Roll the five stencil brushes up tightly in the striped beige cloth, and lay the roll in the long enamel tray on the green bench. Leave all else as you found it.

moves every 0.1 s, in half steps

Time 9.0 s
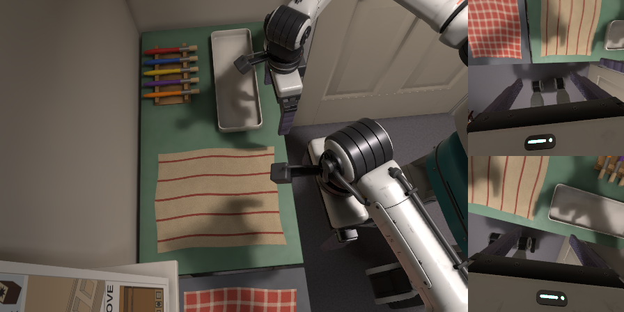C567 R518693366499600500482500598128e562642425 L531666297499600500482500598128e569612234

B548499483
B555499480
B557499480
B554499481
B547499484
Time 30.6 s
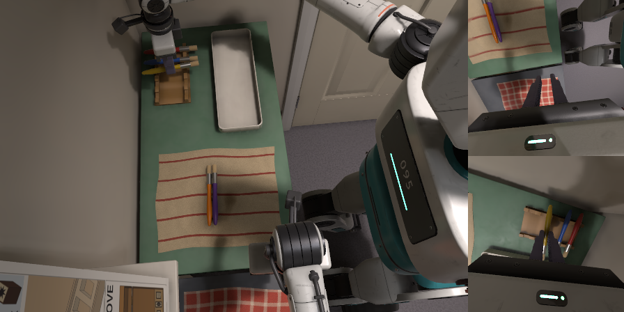C567 R453705404494600505477494597011e528645420 L517696275500600500600500504023e531633201

R531496430510464509500
R531504426508464510500
R531506426508464510500
R531506426507464508500
R531506424507464508500
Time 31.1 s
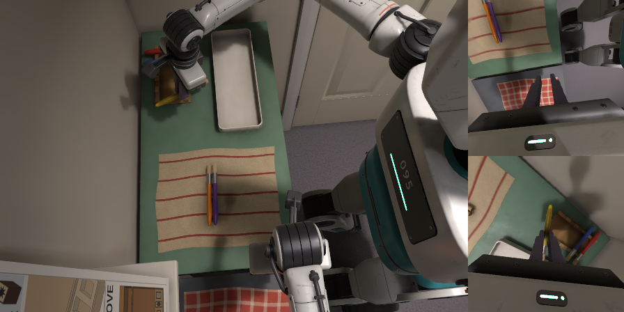C567 R461706384482598510447482583011e532646424 L517696275500600500600500504023e531633201

R531504424508464510500
R531504424508464510500
R531504424507464508500e487498488
R531506424507464508500e483498483
R533504423508464510500e479498478
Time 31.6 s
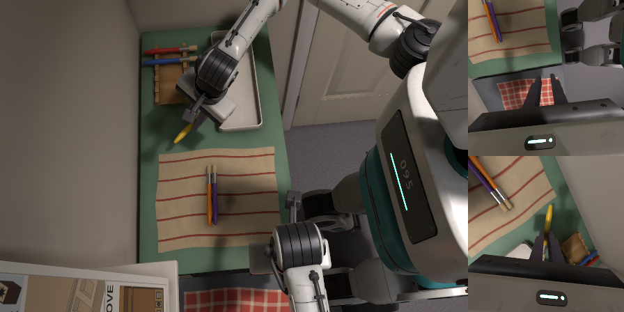C567 R470708363470595509425470558011e529647421 L517696275499600500600501504023e531633201

R533504423508464510500
R531504424508464510500
R531506424510464509500
R533506423510466509500
R533504423507466508500
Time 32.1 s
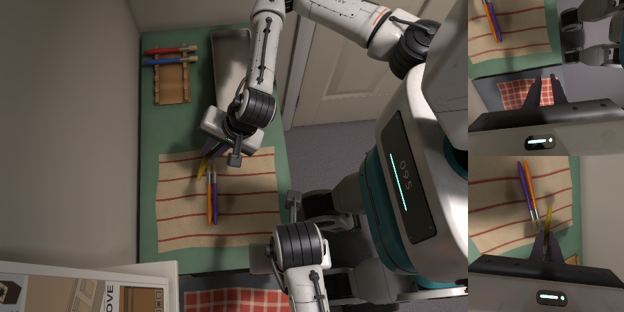C567 R479709342458591506413458528011e522648413 L517696275499600500600501504023e531633201

R533504423507464508500
R531506424508464510500
R527514425508466510500
R523526431507470508500
R511538455504482505500e484514463
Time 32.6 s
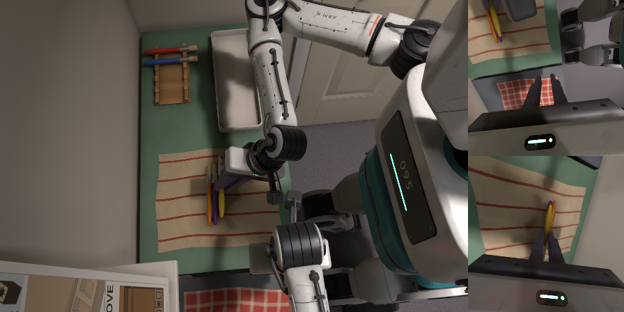C567 R485712324451587499413451499011e514651399 L517696275499600500600501504023e531633201

R499542481
R496526495
R499510498
hold
hold
R498500501500500500506
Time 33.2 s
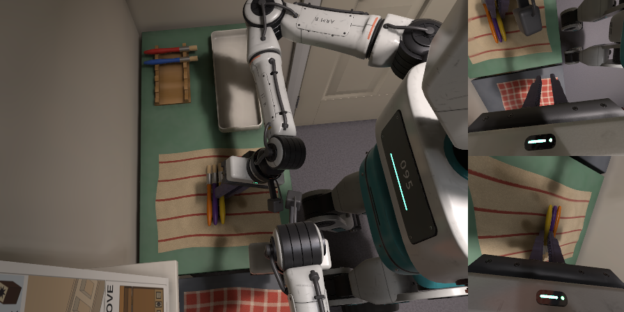C567 R485718321450587498413450497011e513653397 L517696275499600500600501504023e531633201

hold
hold
hold
R503498501
R509484501499502498500
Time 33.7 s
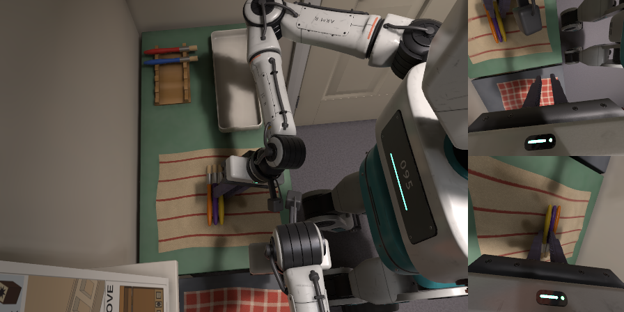C567 R486717321450587498413450497017e513653397 L517696275499600500600501504023e531633201

R512466504499506498500
R506456521496518495500
R495456543493528492500
R480472565492534490500
R470490578492534490503
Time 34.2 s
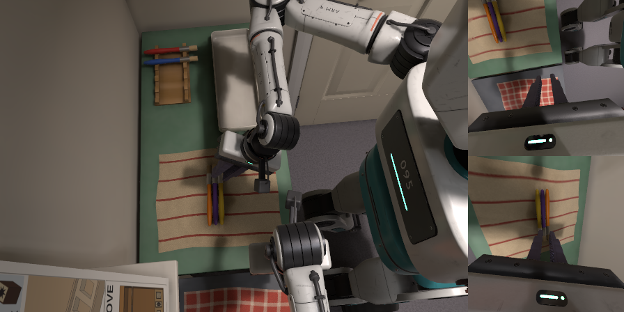C567 R484708332456590504412456519017e515649403 L517696275499600500600501504023e531633201

R466498584490536491500
R466498584490536491500
R468498583491534488500e535488546
R468498583491534488500
R468498583492536490500
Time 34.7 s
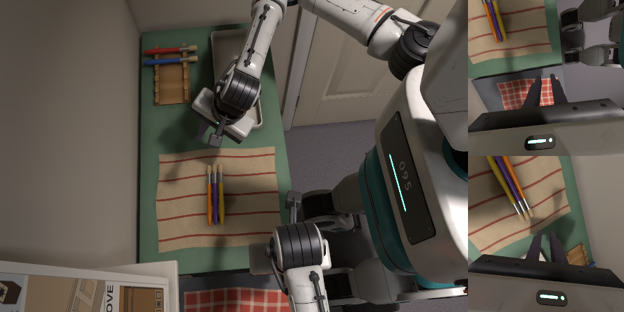C567 R476708352466594508418467547020e526647418 L517696275499600500600501504023e531633201

R470498582492536490500
R470498582492534490500
R467498581492534490503
R467498581492534490500
R468498583492536490500
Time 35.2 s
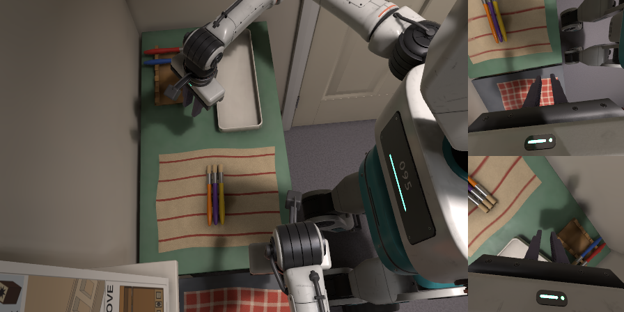C567 R466707377480598509438481576023e533647424 L517696275499600500600501504023e531633201

R469498581493536492500e509494507
R469498581493534492500e503492503
R469498581492534490500e497490499
R467498581492534490500
R466496579492534490503
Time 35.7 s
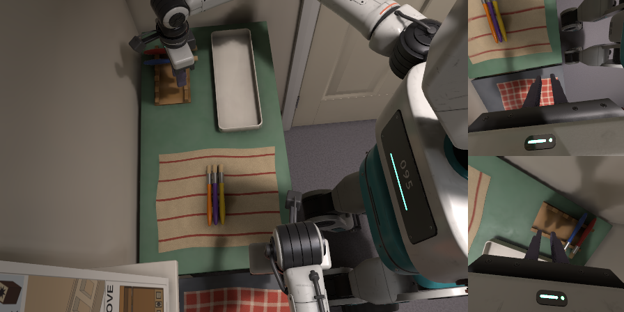C567 R458707399492600505465493594023e533646425 L517696275499600500600501504023e531633201

R469496581493536492500
R468496579495536491500
R469500574495532491500
R475510557496522495500
R485518538499512498500
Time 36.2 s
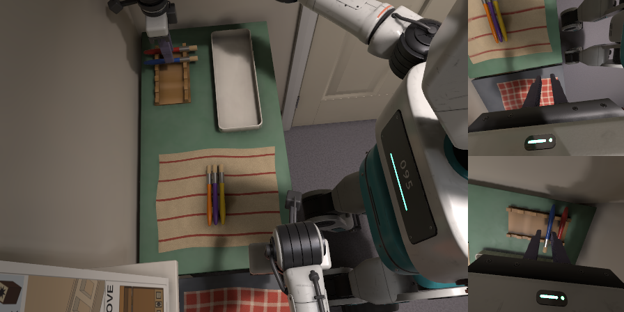C567 R451707417500600500490500600026e526645418 L517696275499600500600501504023e531633201

R492514518
R498506505
hold
R500500500500500500500
hold
